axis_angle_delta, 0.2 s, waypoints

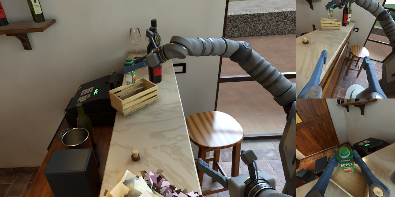R 793 -95 187, 91 -1 -41, -1 -100 0, 45. L 361 255 74, 46 -82 -34, -87 -49 -1, 124. Camera 395 760 603, 30 -79 -53, -95 -31 -7

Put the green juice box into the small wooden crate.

right position: 0.0 0.1 -4.1; gripper: 4.0
left position: 0.0 0.0 0.0
